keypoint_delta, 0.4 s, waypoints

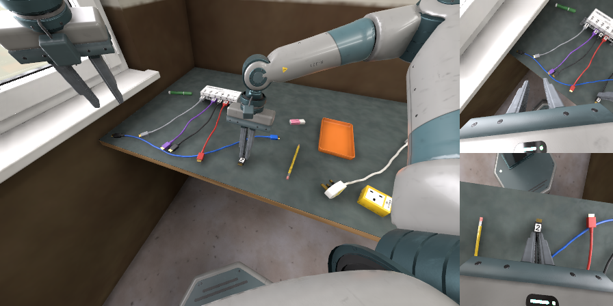R 51 429 379, -6 99 -14, -92 0 38, 7. L -282 205 352, -15 94 31, 91 1 41, 38. Camera 1252, 0 74 67, 100 0 0

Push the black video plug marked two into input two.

R465479411478488460491488454 L500500500504500502496500498
